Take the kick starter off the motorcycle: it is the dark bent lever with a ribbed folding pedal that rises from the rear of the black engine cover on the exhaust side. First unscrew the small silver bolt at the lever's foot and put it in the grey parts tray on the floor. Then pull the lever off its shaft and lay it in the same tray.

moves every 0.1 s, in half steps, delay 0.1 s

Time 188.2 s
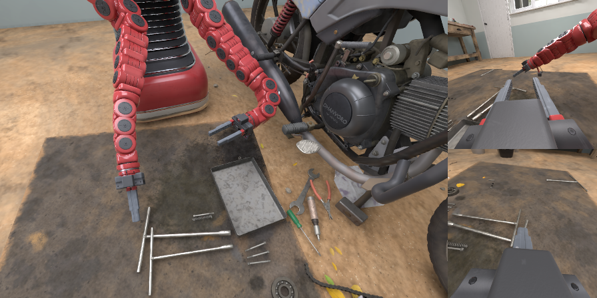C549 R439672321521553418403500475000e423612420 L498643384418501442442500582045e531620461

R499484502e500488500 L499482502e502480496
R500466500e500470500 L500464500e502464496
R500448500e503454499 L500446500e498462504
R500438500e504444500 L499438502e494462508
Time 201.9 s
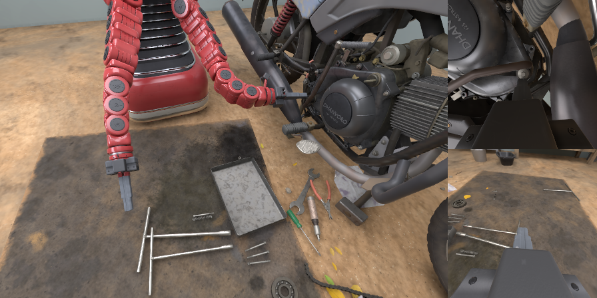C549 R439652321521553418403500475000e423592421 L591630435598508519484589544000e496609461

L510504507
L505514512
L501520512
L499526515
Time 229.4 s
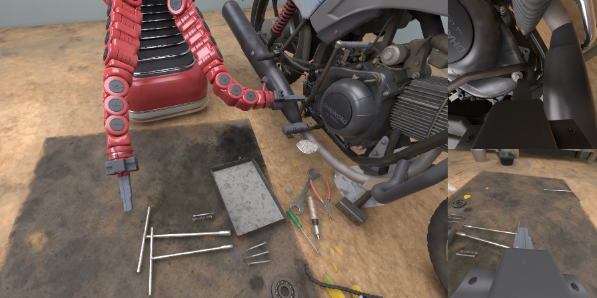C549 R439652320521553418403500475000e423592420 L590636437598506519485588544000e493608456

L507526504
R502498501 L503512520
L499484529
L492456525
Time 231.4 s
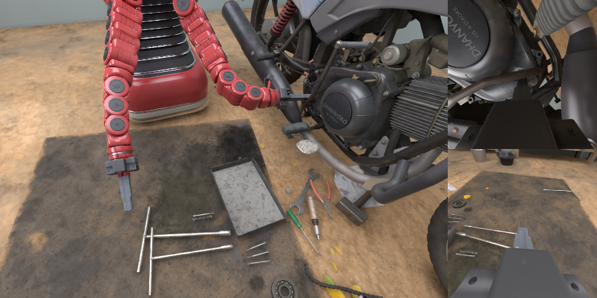C549 R439652321521553418403500476000e423592421 L593629432598508519485589544000e498609459

L492524529
R500498500 L493534528
L494542520
R500498500 L496540507
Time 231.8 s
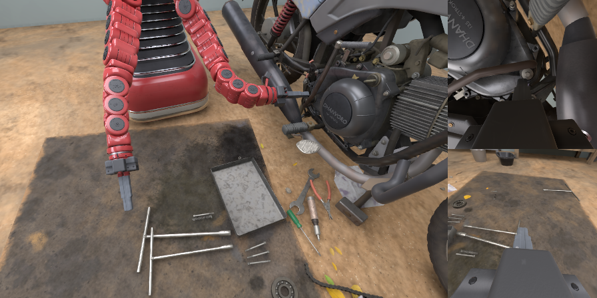C549 R439652321521553418403500475000e423592421 L591631436598507519485589544000e498611463

L500528496499500502500
L504524484
L501528485
L497532492500504504500
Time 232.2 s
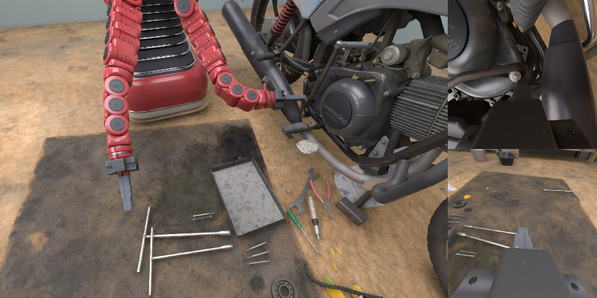C549 R439652321521553418403500475000e423592421 L591637438598506521485589544000e496612459

L492520507e497510523
Re502500501 L491494518500504504500e510510559
L492452525e531498576
R501496503e503498499 L497434501499502502500e534482549
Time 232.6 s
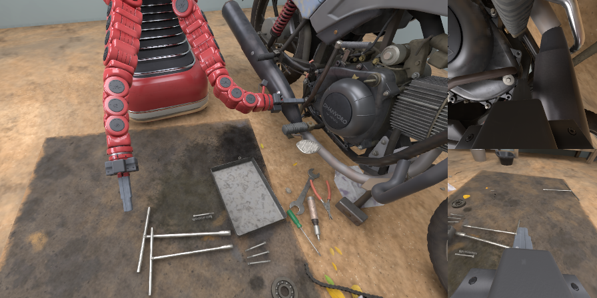C549 R439652320521553418403500476000e423591420 L590638440598508520484588544000e497612465

Re500502500 L505430478e522470505
Re498502499 L516444459e497468453
R500498500 L520470452e476466416
L517494455e472472409
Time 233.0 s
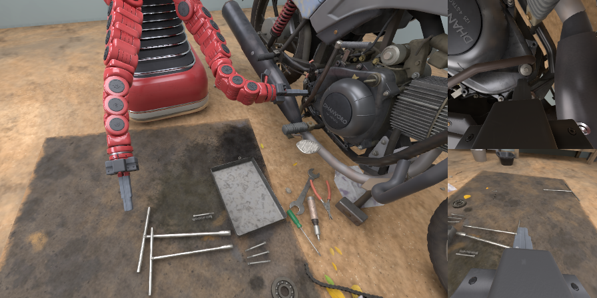C549 R439652321521553418403500475000e423592421 L591628436598509519484588544000e500608465

L505516473
R499498502 L499524497
L494512520500500500500
L493502523
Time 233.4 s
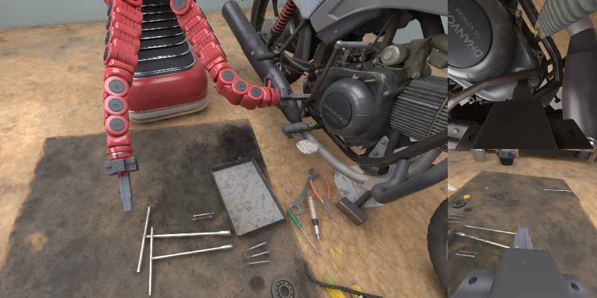C549 R439652320521553418403500476000e423591420 L593630431598508519484588544000e496605453

L492508529
L493520528
L496532525e495512518
L496540521e492512503
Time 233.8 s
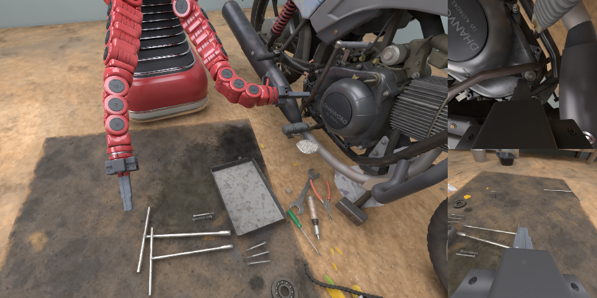C549 R439652321521553418403500475000e423592421 L591630435598507519485589544000e498610461

L497540510e488508487
L496534503e484500474
R500496500 L500526491499500502500e483488455
L500528482e486486452
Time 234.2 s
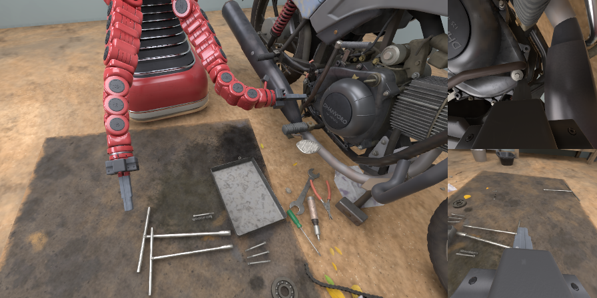C549 R439652321521553418403500476000e423591421 L591636438598507521485589544000e495610458

L497536487500504504500e490494466
R500500500 L495530497e486490479
L492508507e472468479
L493468523
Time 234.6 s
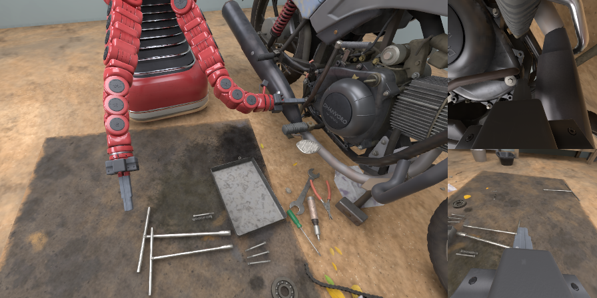C549 R439652321521553418403500476000e423591420 L590640437598507520485588544000e494609454

R499494502 L490448520
R499496502 L496434498
L507434472
L518454447
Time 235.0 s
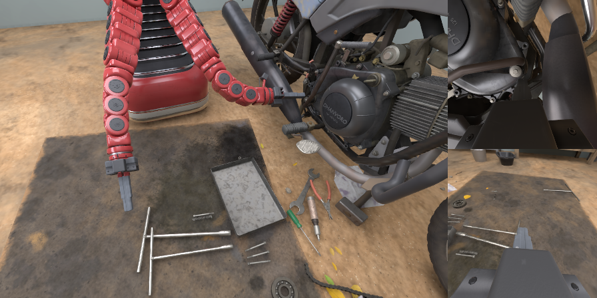C549 R439652320521553418403500475000e423591420 L590633439598508519484588544000e488600450

R499498502 L522478439
R502498501 L516494461
hold
hold
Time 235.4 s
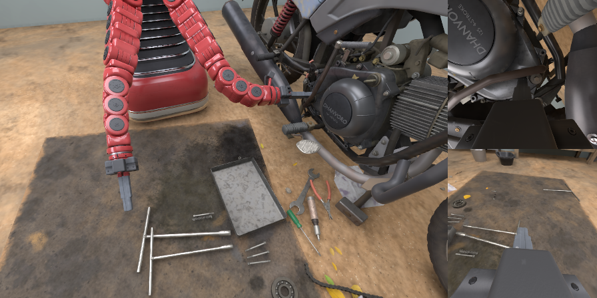C549 R439652321521553418403500476000e423591421 L593627430598509520483588544000e493598446

R499498502 L499498502
hold
L494498499
L484498496499504502500
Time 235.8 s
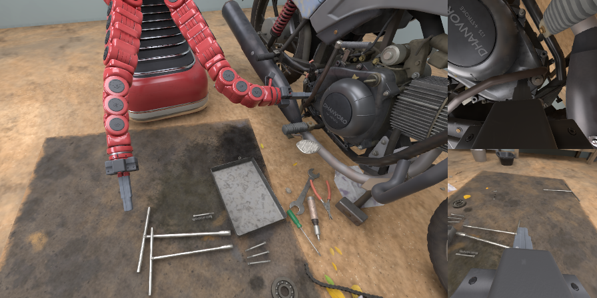C549 R439652321521553418403500475000e423591421 L593627430598508519484588544000e493598446

R500498500 L475502496498506504532
L471510499
L476518508504500502500
L480526512510500503500
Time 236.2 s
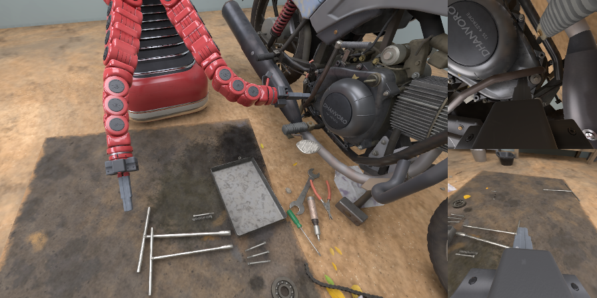C549 R439652320521553418403500475000e423591420 L590628429598510516484588544002e489597446

L488526514517500506500
R499496502 L495522513524500510500
L502514510526498511500
L505506507520498508500
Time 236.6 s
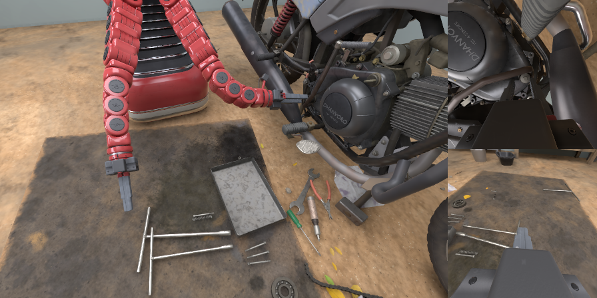C549 R439652320521553418403500476000e423591420 L587633431598512517481583552032e487598446

L506500505513500505500
L504498505
L503498504
hold
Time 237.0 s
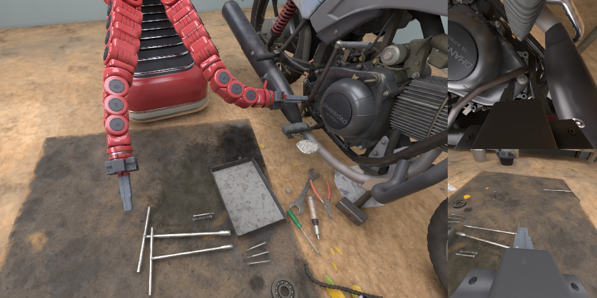C549 R439652321521553418403500476000e423591421 L588634432597514519478577560032e489597445

hold
hold
L502498501502500501500
L505498503508500502500
L509496505512500504500
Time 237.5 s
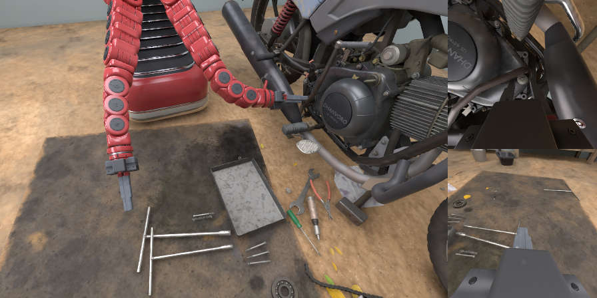C549 R439652321521553418403500475000e423591421 L588634433597514519477576561032e489597445

L513496505515500506500
L512496504513500505500
L512498504509500505500
L507498504505500503500
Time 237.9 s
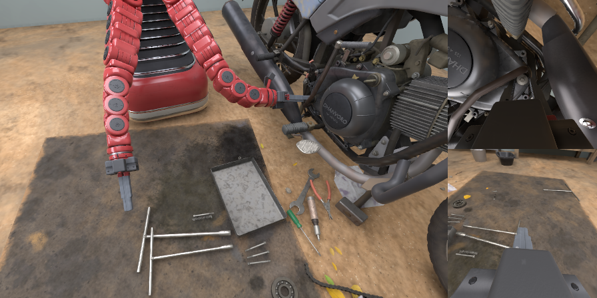C549 R439652321521553418403500475000e423591421 L591634433597515521475569568032e491596444

L505498503
hold
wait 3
L500498500500500500468
hold
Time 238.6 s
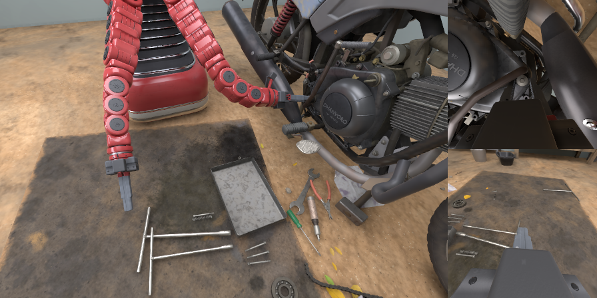C549 R439652321521553418403500475000e423591421 L591634434597515521474568568032e492595444

hold
hold
L499498502495500497500
L499498502463500485500
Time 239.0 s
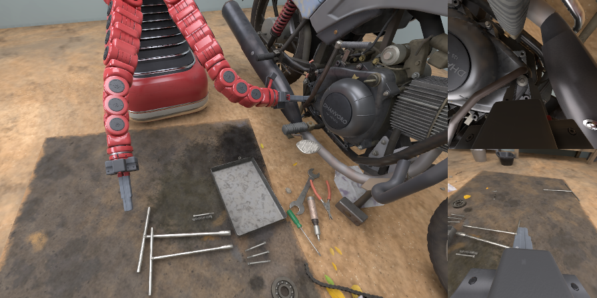C549 R439652321521553418403500475000e423591421 L591634434597515521474568569023e492596444

L499498502426500473500
L499500502404500464500e507572566
L497500501402500463500e513568554
L497500501432500474500
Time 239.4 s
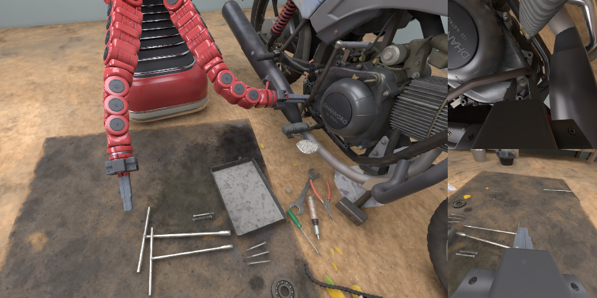C549 R439652321521553418403500475000e423591421 L591634434598509517485591539023e492603451

L495498502465500489500e504520513
R499498502 L494498499
L490498497
R500498500 L488498496
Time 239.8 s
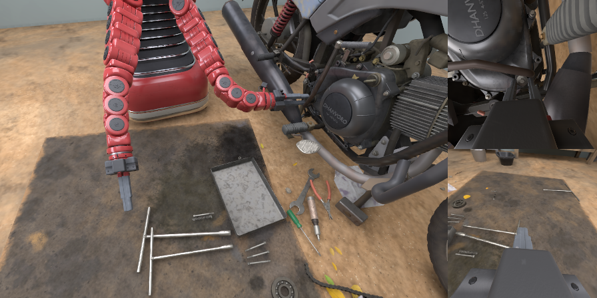C549 R439652321521553418403500476000e423591421 L591635434599502515496599510023e494609456

L490498497500502500500
hold
R501498503
hold
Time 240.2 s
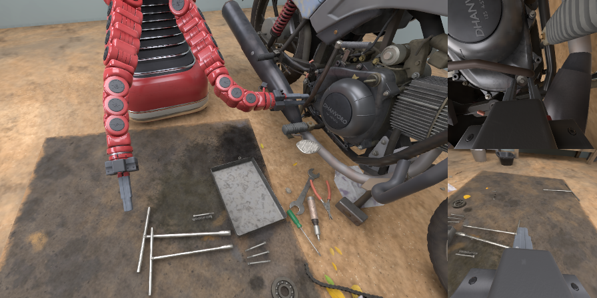C549 R439652320521553418403500475000e423591420 L591635434599502514496599510023e494609456

hold
L494498499
L499498502500500500510
L499498502500500500509
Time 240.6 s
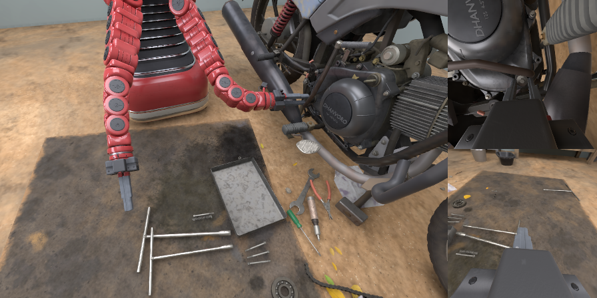C549 R439652321521553418403500475000e423592421 L591635434599502514496599510023e494609456

hold
hold
R500496500 L499496502505500503500
L500496500538500513500e501490498
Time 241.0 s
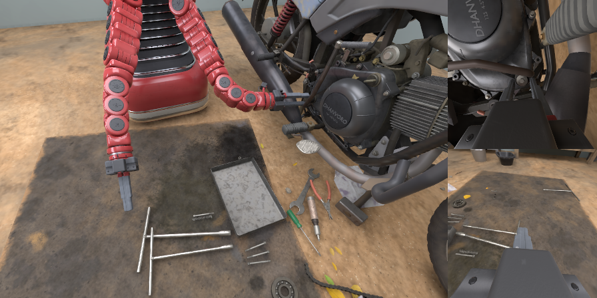C549 R439652321521553418403500476000e423592421 L591635434599503514496599511032e493609456

L500494500572500526500e502478496
R499498502 L503492499594500535500
L498492499596500536500
L497496501570500527500
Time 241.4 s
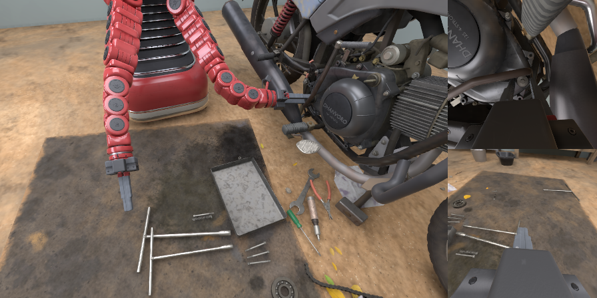C549 R439652321521553418403500475000e423591421 L592634434598511517482584551032e493605454

L498498499536500514468
hold
hold
hold
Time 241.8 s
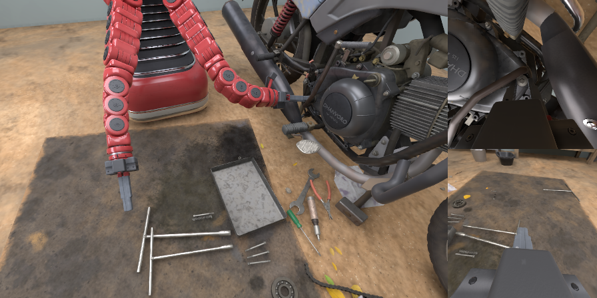C549 R439652321521553418403500476000e423592421 L591634434597515521474568569023e492599448

L499496502495500497500
L499498502464500486500
L499498502430500473500e510552555
L499500502406500465500e513560558
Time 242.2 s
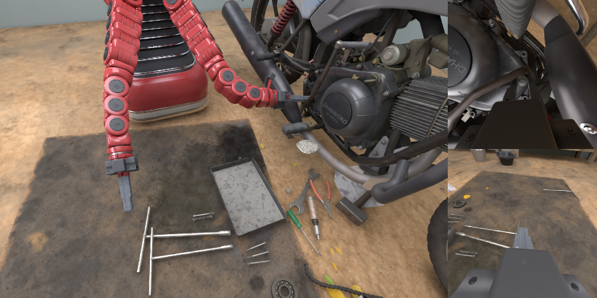C549 R439652321521553418403500475000e423592421 L591634434597513519478577560023e492600449

L499500502401500465500
L499500502426500473500
R500498500 L497498501462500487500
L494498499
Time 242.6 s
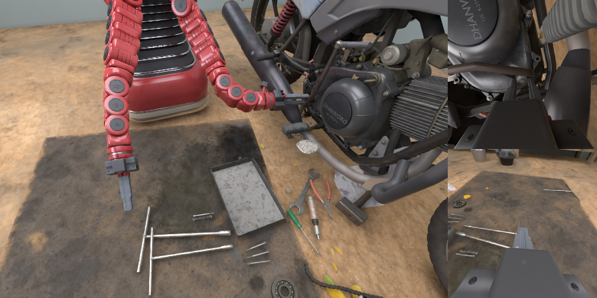C549 R439652321521553418403500476000e423591421 L591635434599502515497599511023e495611458

L490498497
R499496502
hold
hold
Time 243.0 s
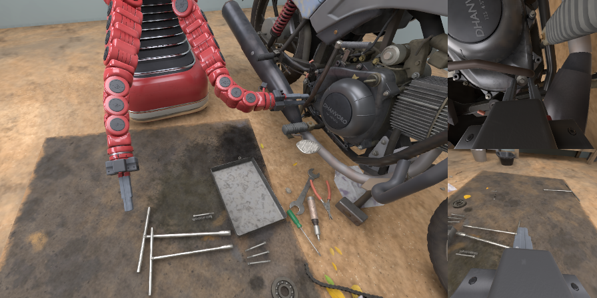C549 R439652321521553418403500475000e423591421 L591635434599502515497599510023e495611458

R500498500
hold
hold
L496498500
